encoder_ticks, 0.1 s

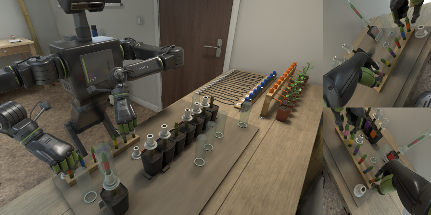R joints 80 91 -84 124 86 -50 3, 391 -335 77, -1 0 -100, 87 50 -1, 11, tips 15 29 124, 15 65 125, 7 44 74, -10 41 66, -22 39 60. L joints 90 8 -94 111 53 -76 79, 392 -115 78, -1 0 -100, -86 50 1, 10, tips 15 -29 124, 16 -65 126, 6 -44 74, -10 -40 66, -22 -39 60. Torso joints 396. Base. Camera 880 -413 520, -59 63 -51, 74 67 -3
2955,3089,1094,3458,3026,1478,2085,11,15,29,124,15,65,125,7,44,74,-10,41,66,-22,39,60,3074,2136,978,3310,2649,1178,2943,10,15,-29,124,16,-65,126,6,-44,74,-10,-40,66,-22,-39,60,396,0,0,2048

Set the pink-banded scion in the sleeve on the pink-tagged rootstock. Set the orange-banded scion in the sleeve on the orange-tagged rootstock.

2954,3087,1094,3457,3025,1478,2086,5,15,33,124,15,61,125,7,44,74,-10,41,65,-21,39,60,3075,2137,978,3311,2650,1177,2943,5,15,-33,124,16,-60,126,6,-44,74,-10,-40,66,-21,-39,60,396,0,0,2048
